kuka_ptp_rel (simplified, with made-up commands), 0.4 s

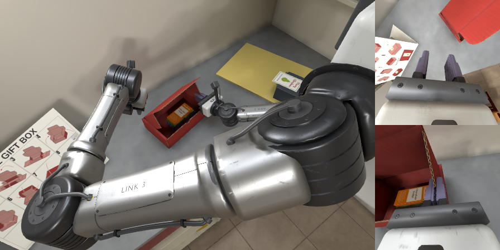R joints 9 -3 -41 65 -90 -36 105, 529 3 106, 98 5 -18, 4 -100 -3, 2. L joints 54 56 -70 111 55 -74 4, 516 288 304, 32 -4 -95, -73 -65 -22, 37. Torso joints 744. Base. Camera 20 410 880, 46 -30 -83, -64 -76 -8

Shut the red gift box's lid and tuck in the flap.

R: PTP_REL {A1 0.03, A2 0.01, A3 -0.02, A4 -0.07, A5 -0.05, A6 -0.01, A7 0.10}
R: GRIP(0.2)
L: PTP_REL {A1 4.82, A2 -4.49, A3 -2.38, A4 -4.03, A5 7.05, A6 -6.37, A7 -14.53}
L: GRIP(42.3)
